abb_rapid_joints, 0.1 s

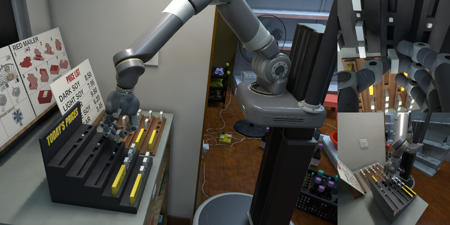R joints -14 38 15 93 -45 57 38, 646 212 1001, 18 -15 -97, 97 -12 20, 9, tips 0 -17 176, 30 14 178, 0 16 178, -30 14 178. Torso joints 822. Base. Camera 478 1088 1541, -1 -89 -46, -100 -1 4
MoveAbsJ [-14.1,38.1,15.4,92.7,-45.0,56.6,38.3], vmax, fine, tool0;
g_MoveTo 9.2;
Set_thumb [0.0,-16.8,175.6];
Set_index [30.3,14.1,177.8];
Set_middle [0.0,15.8,178.2];
Set_ring [-30.3,14.1,177.8];
Set_torso [821.8];
Set_base [0.0,0.0,0.0];

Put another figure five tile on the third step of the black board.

MoveAbsJ [-14.1,38.4,15.3,93.1,-45.0,55.3,39.0], vmax, fine, tool0;
g_MoveTo 0.0;
Set_thumb [0.0,-14.7,174.9];
Set_index [30.3,14.8,177.8];
Set_middle [0.0,13.5,177.4];
Set_ring [-30.3,14.8,177.8];
Set_base [-0.1,0.0,0.0];
